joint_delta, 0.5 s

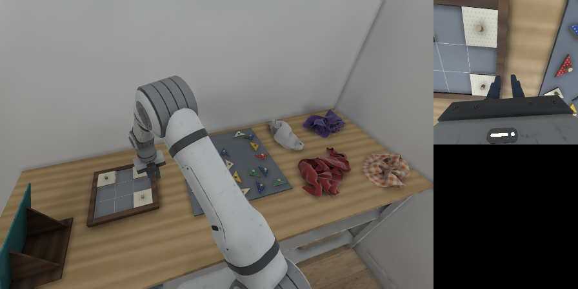R joints -22 46 94 0 39 12, 601 220 878, 1 0 -100, 18 -98 0, 22. Torso joints 541. Base. Camera 3 126 1577, 70 -21 -68, -29 -96 0

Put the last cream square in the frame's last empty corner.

R603549396499551384500
